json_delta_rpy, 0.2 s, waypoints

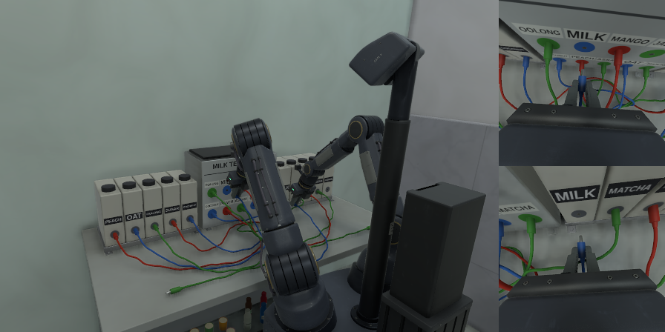R 588 -240 72, 50 0 -86, -1 -100 0, 14. L 588 66 166, 50 -1 -87, 0 -100 0, 14. Base. Camera -468 657 632, 82 -50 -27, -52 -86 3

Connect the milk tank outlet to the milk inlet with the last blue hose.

{"right": {"position": {"x": 10.7, "y": -0.3, "z": 0.3}, "grip": 0.00}, "left": {"position": {"x": 10.7, "y": 0.2, "z": 0.4}, "rotation": {"roll": 0.3, "pitch": 0.0, "yaw": 0.0}, "grip": 0.00}}
